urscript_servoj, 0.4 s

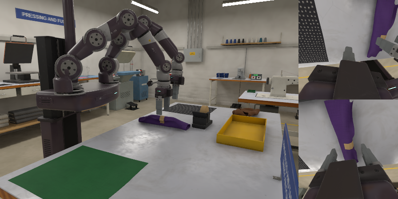R joints -36 44 1 99 3 35 47, 414 71 941, -1 3 -100, -23 -97 -2, 78. L joints 12 26 20 95 11 44 -46, 449 240 984, -4 -14 -99, -43 -89 14, 0. Torso joints 741. Base. Camera 622 -949 1195, -26 95 -19, 96 27 0
servoj([-0.6203, 0.7761, 0.0192, 1.7192, 0.0446, 0.6190, 0.8211]) # right
rq_move(43) # right
servoj([0.2018, 0.4512, 0.3430, 1.6624, 0.1863, 0.7610, -0.7952]) # left
rq_move(255) # left
set_torso([0.741])
set_base([0.000, 0.000, 0.0000])

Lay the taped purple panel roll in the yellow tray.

servoj([-0.6349, 0.7947, 0.0162, 1.6958, -0.0014, 0.6422, 0.8827]) # right
servoj([0.2013, 0.4519, 0.3428, 1.6620, 0.1860, 0.7614, -0.7938]) # left
set_base([0.000, 0.000, 0.0001])
